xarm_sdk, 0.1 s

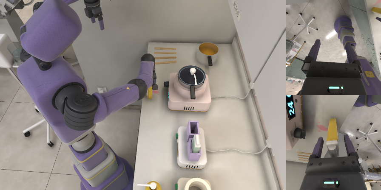R 424 -10 97, 0 0 -100, -97 26 0, 56. L 358 282 355, 0 0 -100, 0 -100 0, 68. Camera -29 -554 946, 37 48 -80, 76 -64 -4
right.set_servo_cartesian([423.5, -9.8, 96.9, 179.9, 0.1, -105.0])
right.set_gripper_position(697)
left.set_servo_cartesian([358.1, 282.3, 354.9, -179.9, 0.0, 0.0])
left.set_gripper_position(850)

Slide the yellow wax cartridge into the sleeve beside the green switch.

right.set_servo_cartesian([423.5, -9.5, 94.8, 180.0, 0.2, -105.1])
left.set_servo_cartesian([358.1, 282.1, 354.8, -179.9, 0.1, 0.0])
